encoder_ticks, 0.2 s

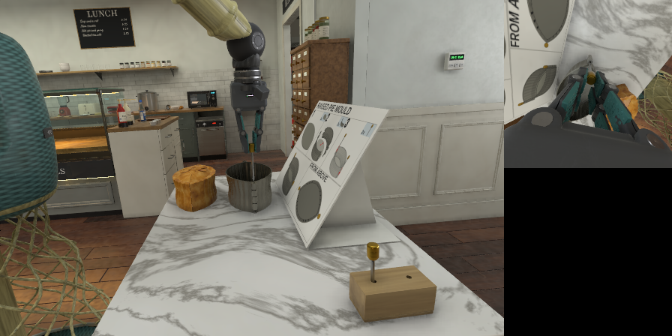R joints 142 32 20 101 -44 -55 -57, 750 -308 182, 0 3 -100, -99 10 1, 14. Torso joints 668. Camera 585 -1006 316, 22 94 -26, 97 -24 -6
3659,2407,2272,3201,1544,1427,1396,14,668

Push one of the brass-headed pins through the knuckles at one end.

3655,2406,2270,3202,1541,1434,1397,0,668
